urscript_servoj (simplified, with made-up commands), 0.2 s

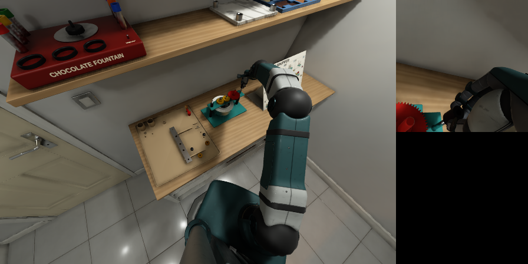R joints -19 53 61 26 2, 769 264 195, 4 4 -100, 95 30 5, 9, tips 16 35 124, 25 61 126, 7 56 125. Torso joints 704. Base. Head 27 59. Camera 0 204 780, 46 24 -86, 46 -89 0
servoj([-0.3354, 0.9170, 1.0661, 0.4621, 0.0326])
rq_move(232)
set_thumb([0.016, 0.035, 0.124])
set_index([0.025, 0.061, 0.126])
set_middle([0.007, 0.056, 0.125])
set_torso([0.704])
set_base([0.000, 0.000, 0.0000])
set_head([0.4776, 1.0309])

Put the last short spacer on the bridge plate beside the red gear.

servoj([-0.3349, 0.9254, 1.0687, 0.4515, 0.0321])
rq_move(255)
set_thumb([0.018, 0.050, 0.119])
set_index([0.021, 0.047, 0.120])
set_middle([0.007, 0.055, 0.124])
set_base([0.000, 0.000, 0.0005])
